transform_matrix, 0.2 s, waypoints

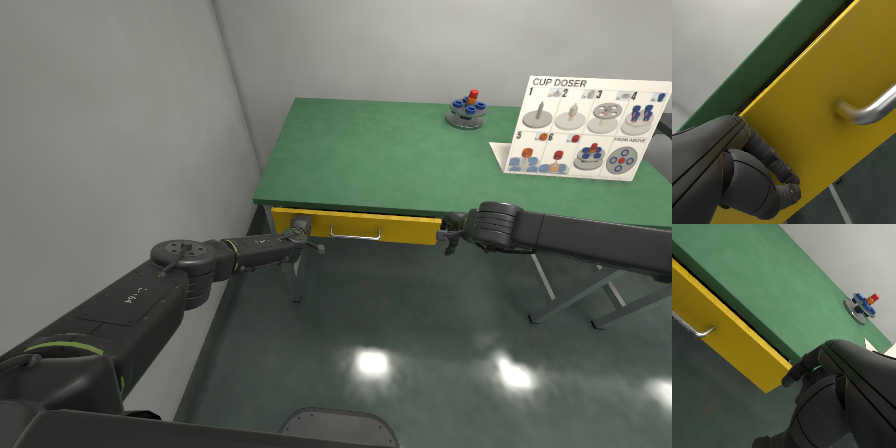R 527 -225 932, 0 0 -100, 100 0 0, 35, tips 12 6 104, 13 72 106, 5 37 63, -8 33 55, -18 32 50. L 667 148 749, 35 1 -94, -94 0 -35, 0, tips 12 -32 103, 15 -41 105, 6 -36 57, -8 -35 51, -18 -34 46. Base. Head 5 50. Camera 131 6 1445, 64 6 -77, 9 -100 0
right matrix: 0.003 1.000 -0.002 0.527 1.000 -0.003 0.003 -0.225 0.003 -0.002 -1.000 0.932; gripper: 0.035; thumb: 0.012 0.006 0.104; index: 0.013 0.072 0.106; middle: 0.005 0.037 0.063; ring: -0.008 0.033 0.055; little: -0.018 0.032 0.050
left matrix: 0.001 -0.936 0.353 0.667 -1.000 0.002 0.008 0.148 -0.008 -0.353 -0.936 0.749; gripper: 0.000; thumb: 0.012 -0.032 0.103; index: 0.015 -0.041 0.105; middle: 0.006 -0.036 0.057; ring: -0.008 -0.035 0.051; little: -0.018 -0.034 0.046
base: 0.000 0.000 0.000
head: 0.088 0.873

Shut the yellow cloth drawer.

right thumb: 0.013 0.007 0.104; index: 0.013 0.072 0.105; ring: -0.008 0.034 0.055
left matrix: 0.000 -0.936 0.351 0.673 -1.000 0.002 0.008 0.148 -0.008 -0.351 -0.936 0.749; thumb: 0.012 -0.036 0.102; middle: 0.006 -0.036 0.058
